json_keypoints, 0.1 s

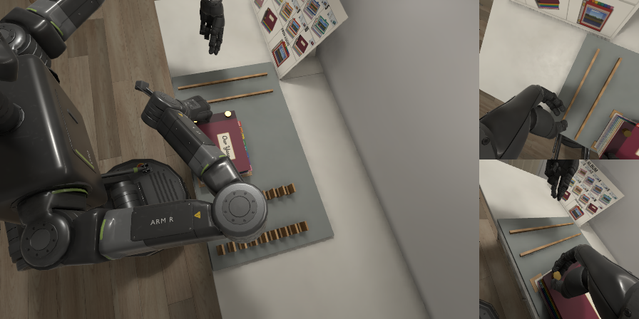R 381 23 881, -2 1 -100, 93 37 -1, 10, tips 15 33 124, 25 58 125, 6 59 125, -10 42 56, -22 41 51. L 519 201 947, -44 -59 -67, -42 -53 74, 15, tips 15 -32 125, 24 -62 126, 6 -62 126, -10 -41 66, -21 -40 59. Base. Camera 292 -346 1592, 22 25 -94, 90 -42 9
{"right": {"points": [383.3, 21.9, 1001.2, 367.3, 17.1, 881.4, 395.5, 28.2, 881.0], "thumb": [15.0, 33.4, 124.4], "index": [24.6, 58.1, 125.1], "middle": [6.3, 59.3, 125.4], "ring": [-9.9, 42.4, 56.2], "little": [-21.6, 41.1, 51.0]}, "left": {"points": [572.4, 271.7, 1028.2, 511.8, 191.6, 960.3, 526.4, 210.0, 934.5], "thumb": [14.7, -32.0, 124.8], "index": [23.9, -62.1, 125.6], "middle": [6.4, -61.7, 125.8], "ring": [-9.9, -40.6, 65.6], "little": [-21.0, -39.5, 59.1]}, "base": [0.0, 0.0, 0.000]}

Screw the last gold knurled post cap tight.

{"right": {"points": [383.2, 22.5, 1001.3, 372.5, 24.2, 881.3, 392.3, 21.4, 881.2], "thumb": [16.0, 47.1, 119.9], "index": [22.4, 51.0, 122.9], "middle": [5.8, 51.8, 122.4], "ring": [-10.2, 41.8, 56.3], "little": [-21.1, 40.7, 51.4]}, "left": {"points": [572.6, 271.5, 1028.2, 512.0, 191.6, 960.1, 526.5, 209.8, 934.6], "thumb": [14.7, -32.1, 124.8], "index": [23.8, -61.4, 126.0], "middle": [6.4, -61.5, 125.6], "ring": [-9.9, -40.6, 65.1], "little": [-21.5, -39.5, 58.5]}, "base": [0.0, -0.1, 0.000]}
